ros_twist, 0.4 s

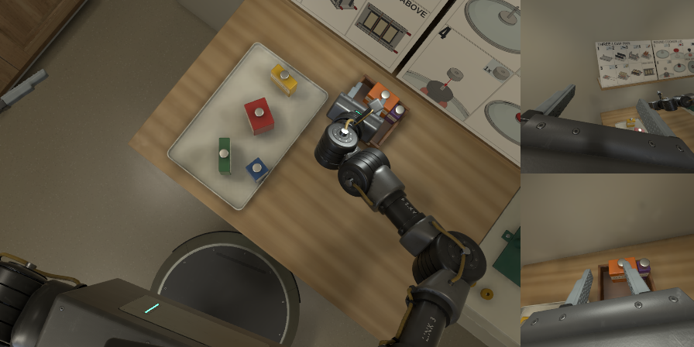R 679 -145 970, 79 -18 -58, -23 -97 0, 54. L 419 416 1384, 86 -50 -7, -50 -83 -26, 110. Camera 285 -33 2123, 12 5 -99, 37 -93 0

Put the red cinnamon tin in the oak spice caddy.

right_twist: {linear: {x: -0.095, y: 0.134, z: -0.001}, angular: {x: -0.01, y: 0.02, z: 0.70}}
right_gripper: {position: 0.055}
left_twist: {linear: {x: 0.000, y: 0.000, z: 0.000}, angular: {x: 0.00, y: 0.00, z: 0.00}}
left_gripper: {position: 0.110}
